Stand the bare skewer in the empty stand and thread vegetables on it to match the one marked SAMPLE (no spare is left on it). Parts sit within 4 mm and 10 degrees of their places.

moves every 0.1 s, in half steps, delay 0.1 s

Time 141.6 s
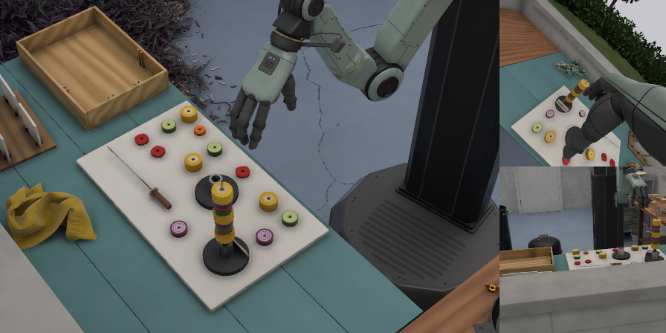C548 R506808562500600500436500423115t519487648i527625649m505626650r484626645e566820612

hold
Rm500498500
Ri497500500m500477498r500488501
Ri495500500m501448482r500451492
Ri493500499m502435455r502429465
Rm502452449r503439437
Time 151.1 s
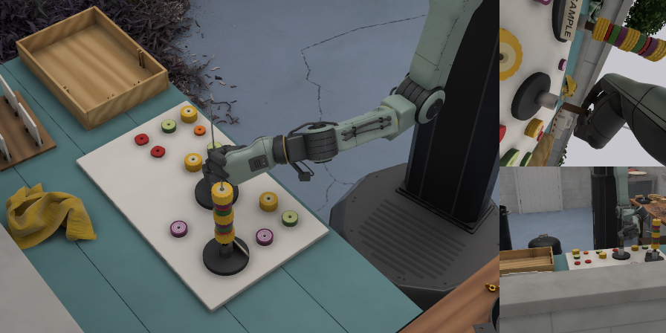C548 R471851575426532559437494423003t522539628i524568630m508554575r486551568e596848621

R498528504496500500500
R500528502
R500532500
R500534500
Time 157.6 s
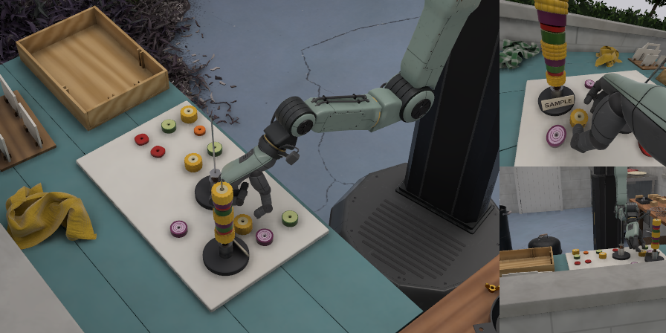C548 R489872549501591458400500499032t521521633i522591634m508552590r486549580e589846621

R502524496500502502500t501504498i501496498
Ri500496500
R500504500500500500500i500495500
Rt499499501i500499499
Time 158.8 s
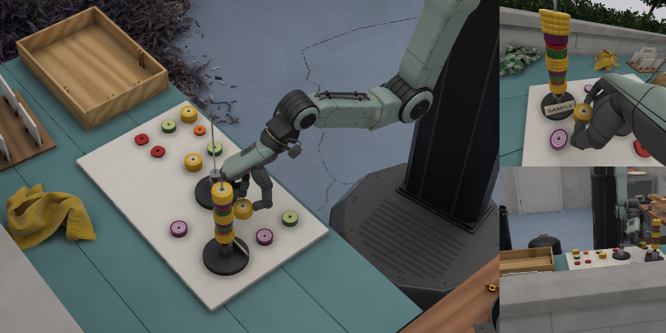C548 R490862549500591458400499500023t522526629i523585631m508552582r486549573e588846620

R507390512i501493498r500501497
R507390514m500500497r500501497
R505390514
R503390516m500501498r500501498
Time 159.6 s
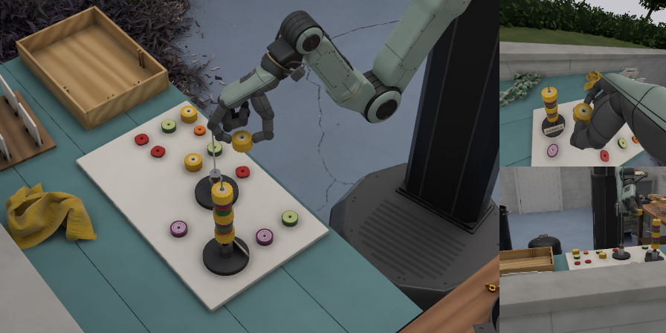C548 R489815558500591458400499499024t522526629i522585631m508553576r486551568e567836610

R433462567t500504499i501494498m500501499r500501499
R435484563t500502499i501496498r500501500
R446498551t500503499i501495498m500500501
R471502527t500504499i501494498r500500501
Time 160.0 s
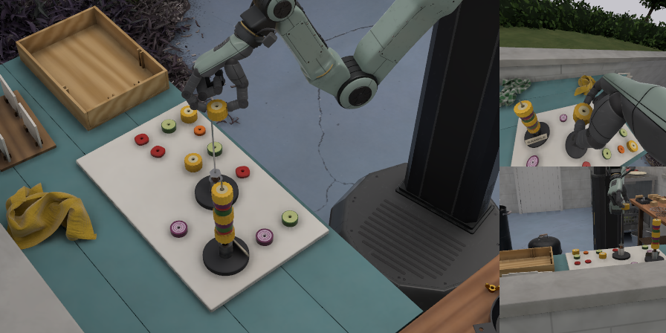C548 R476808572501591458400500499024t522526629i523585630m508554576r486552568e553829615

Rm500500501
Rm500500499r500500499
Rt500502499i500496499m501500500r500499500
R500502500m500499502r500499502
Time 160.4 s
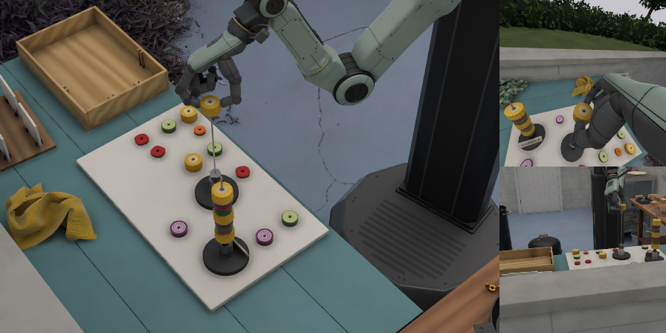C548 R474809574500591458400500499024t522526629i523585630m508554576r486552568e552828617

R500514500m500499503
R502528500m500499503r500499503
R502534500
R500536500
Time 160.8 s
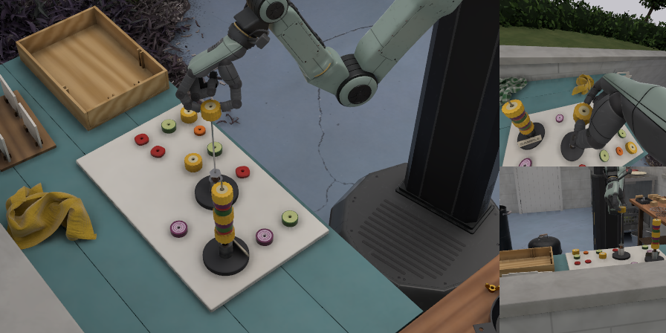C548 R474813574500591458400500499024t522526629i522585631m508553579r486550571e554830618

R500552500
R500568500
R502580500
R502586500
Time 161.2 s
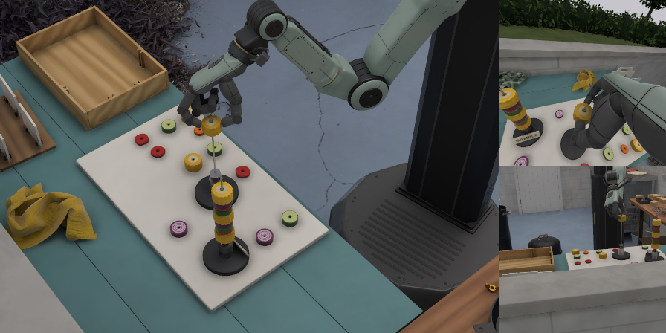C548 R474826574500591458400500499024t522526629i522585631m508553580r486550571e561835620

R500586500m500500501
R500586500i501495498m500501500
R500586500t500503499i501494498m500501499r500501499
R502582500t500504499m500501497r500501498
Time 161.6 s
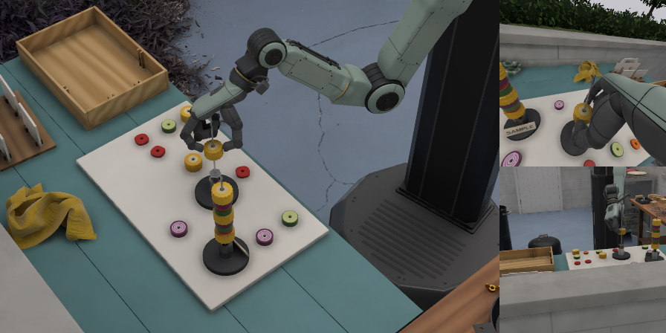C548 R474845574501591458400500499024t522526629i522585630m508553580r486550571e571841623

R502566500i501493498r500501497
R500546500t500505499m500500497
R500524500
Rt501503499i501495499r500500499
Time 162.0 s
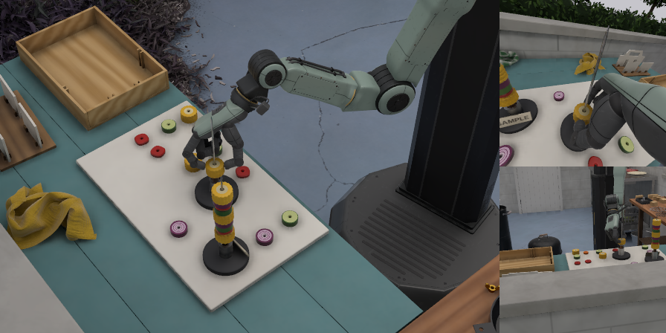C548 R474858574500591458400500499024t522526629i522585630m508554577r486551568e578844625

Rt501502499i501496499m500500501r500500501
Rm500500503
Rt500501499i500497499m500500502r500499502
Rt500501500i500499500m500500499r500500499
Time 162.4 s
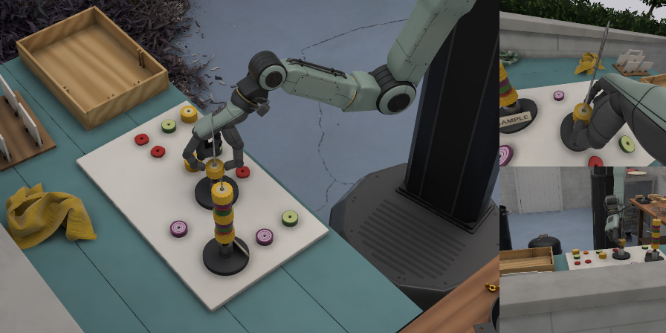C548 R474858574500591458400500499024t523526629i523585631m508554578r486551569e579844625

R500496506t499500500i499500500
R501494528t499499500i500501500
R502496550
R513506561500502500500t500498500i500501500
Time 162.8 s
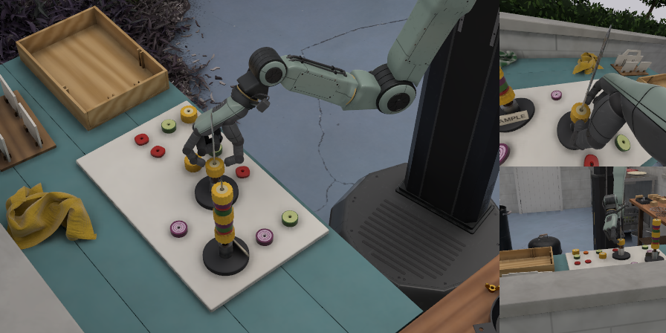C548 R474857578500591458400500499025t522525629i522586631m508554576r486551568e579844626

R527516563500504500500t500496501i500504500m500499505r500499504
R548530550500508500500t499495504i499506503m500500507r500499506
R562540535500510500500m500500507r500499506
R557540525500508500500i499502503m499500507r500499506
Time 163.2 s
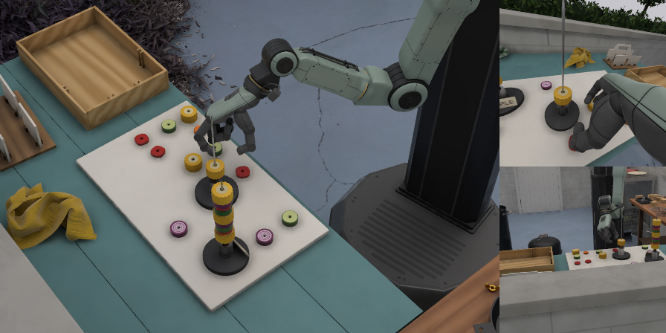C548 R482862590498591458400500504032t521521631i522591633m508553582r486550572e588847631

R543530520500506498500m499499506r500499506
R523516511500504498500r500499505
R506506504m500500503
hold
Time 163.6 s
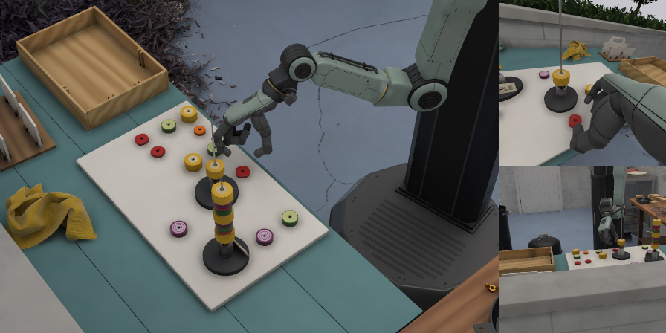C548 R489868594497590458400500508033t521520633i521592634m508552588r486549579e600849633

hold
R500520492t501502497i501499497
R499542484t501505496i501495496
R499548482t501505496
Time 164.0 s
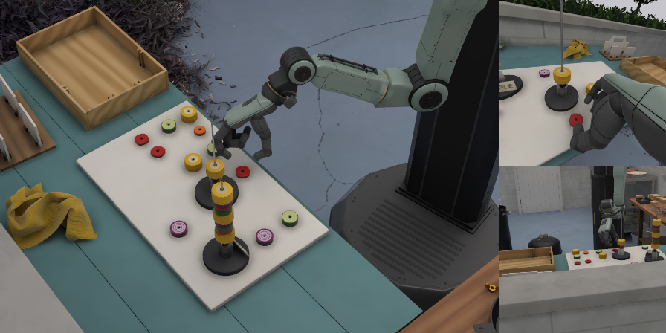C548 R489871592497591458400500508032t521521632i522591633m508553590r486549580e601850633

R499542484i500496499
R500534490t500502499i500496499
R500524498i501495500
R502512500t501502500i501495500
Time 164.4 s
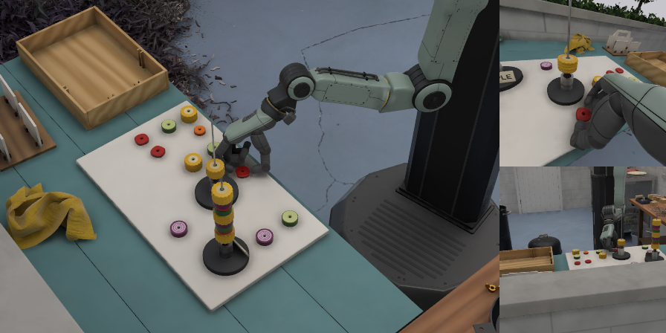C548 R489879590497591458400500508024t522525629i522585630m508553590r486549580e603850633

R502504500t501505500i501495500
Ri500495500
Rt500504500i500495500
Rt500499500i500499500
R500496500t500501499i501498499m500500498r500500499
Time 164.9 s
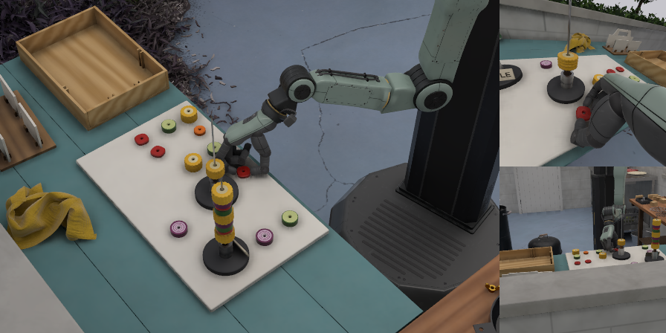C548 R489880590497591458400500508018t523529629i523580631m508553590r486549580e603850633

R498470500t500504498i501496497m500499496r500500496
R496440498i500496498
R494420498t500502499i500497499m500500496r500500496
R492408496502498500500m500500496r500500497
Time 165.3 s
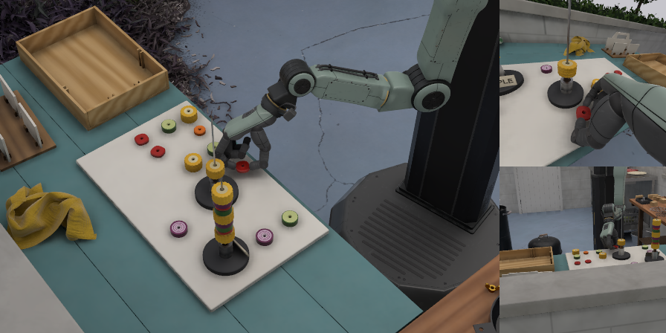C548 R489874590497591458400500508016t523530628i523579630m508552586r486549576e602850633

R490404494500496500500m500500496r500500497
R490402494500496500500i501496499m500500496r500501497
R490402496500496498500t500502499m500500496r500501497
R488402495500496498500i501495498m500500496r500501497
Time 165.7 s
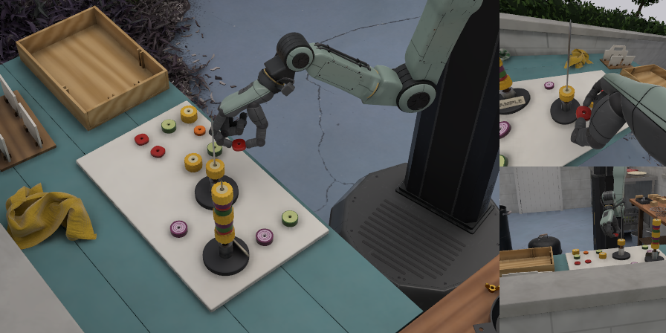C548 R487853589497591458400499506016t523530628i523579630m508552582r486549573e591848631

R486402491500496500500t500505499i501493498m500500497r500501497
R485404487500496500500m500501497r500501497
R483406481500496498500
R481408473500496498500
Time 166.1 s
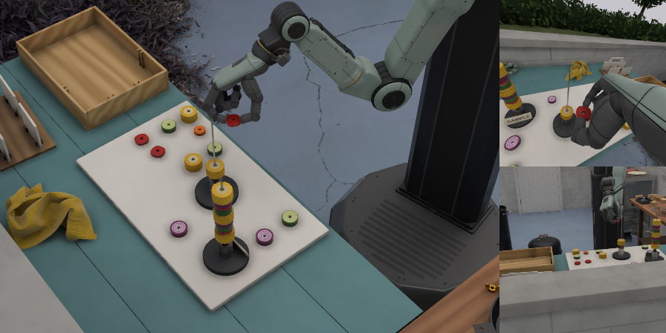C548 R484831587498591458400499504015t523531629i523579630m508552577r486551569e575843627

R474414465500496500500
R468426457500496500500
R464458456500496500500t500503499i501494498m500501499r500501499
R464492460500496500500t499501499i500496499m500501500r500501500
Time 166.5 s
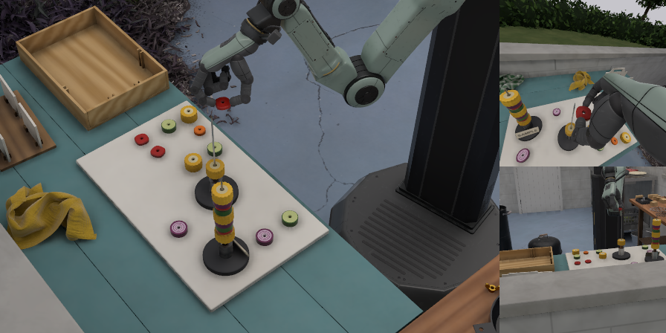C548 R479813579500591458400500501015t523531629i523579630m508553576r486551568e557833620

R479504475t500502499m500500501
R494502490i501495498
R500500500i501495498
Rt500501499i501496499m500500501r500499501
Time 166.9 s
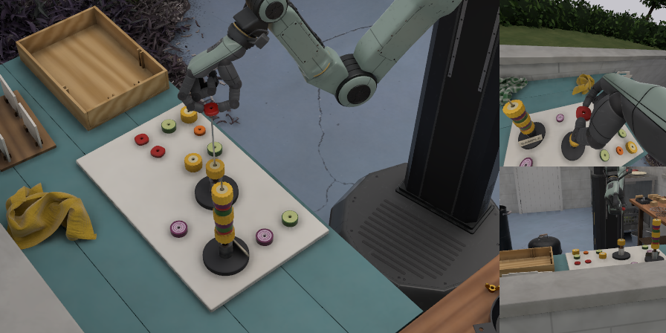C548 R474812574501591458400501499016t523531629i523579631m508553577r486552568e553830617

R500502502m500500502r500499502
R500516502m500500503r500499503
R500530502i500496498
R500536502
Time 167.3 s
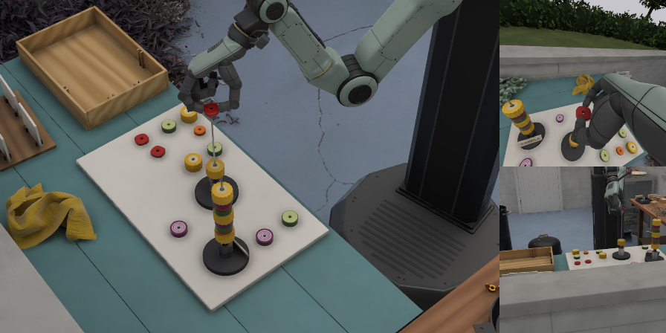C548 R474813574501591458400500499016t523531629i523579631m508553579r486551570e554830618

R500540500
R500558500
R500578500
R500588500
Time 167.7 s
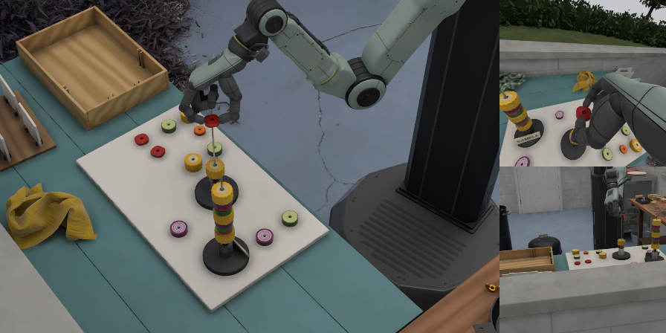C548 R474823574501591458400500499016t523531629i523579631m508553580r486551571e561835620

R502590500
R502592500t500502499i501495498
R500588500t500503499i501494498m500500498r500500498
R500572500t500503498m500500497
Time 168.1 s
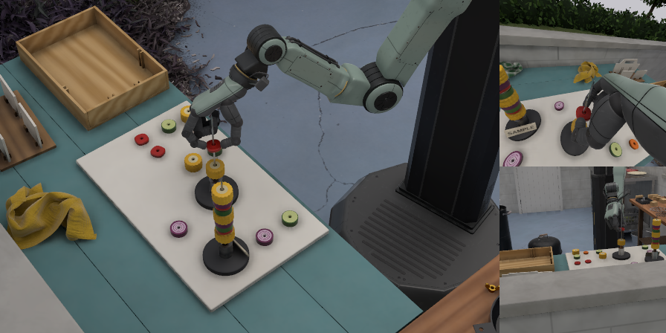C548 R474843574501591458400501499016t523531629i523579631m508553580r486551571e572841623

R502550500t500504498i501493498r500501497
R502526500i501494498m500501498
Rt500501499i501496499
Rm500500501r500499501
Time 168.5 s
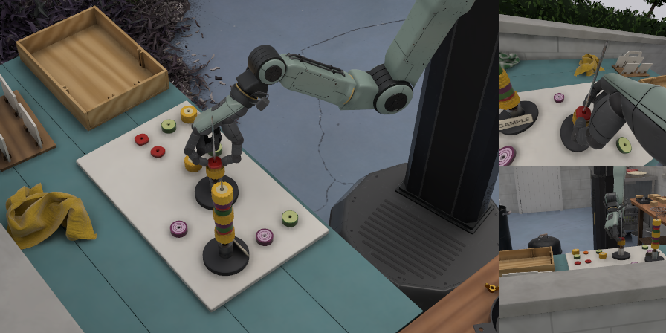C548 R474855574501591458400500499015t523531629i523579631m508554577r486551568e577843625

Rm500499503r500499503
Ri500497499m500499502r500499502
R500498500t500501500i500499500m500500499r500501500
R500496504t500499500i500501500m500501498r500501498
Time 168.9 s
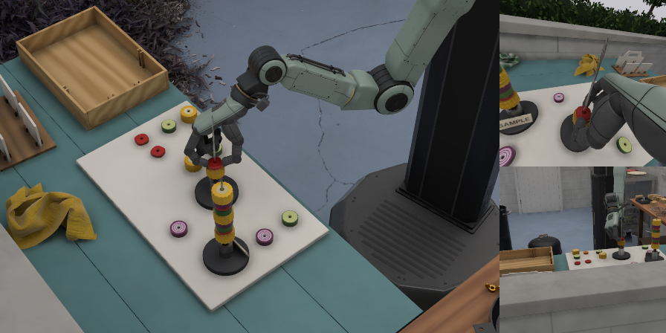C548 R474855574501591458400500499016t523531629i523579631m508553579r486551570e577843625

R499494526m500501498
R498496552t500499500
R497500570500498500500t500499500i500501500
R496508576500494500500t500496500i499505500m500499505r500498504
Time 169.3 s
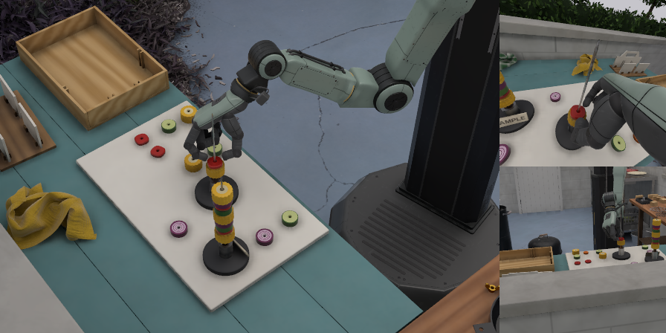C548 R474854580500591458400500499018t523530629i523580631m508554577r486552568e578844627

R494524578500490500500t499493500i499508499m500500507r500499506
R492538578500486500500t498491505i498510502m500500507r500499506
R492542578500486500500t497492506i498509505m500500507r500499506
R492540576500486500500t497496504m500499506r500499505
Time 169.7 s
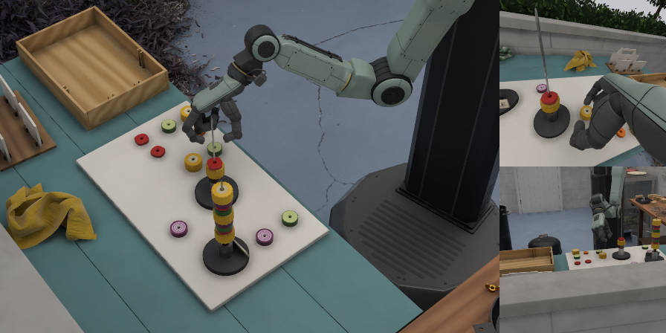C548 R472859597503591458400500492028t522524630i522588631m508554583r486550573e578844633

R493532564502488500500t498498502r500499504
R494524548502490500500r500499503
R497514526m500500501
Rt501500500
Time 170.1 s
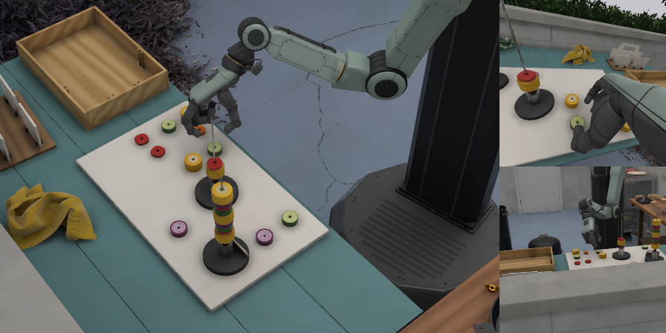C548 R471866611507591459402500482035t519519635i521594636m508553589r486549579e577844638

hold
R500500498500500500500
R500500500
R500502500t501502497i501498497
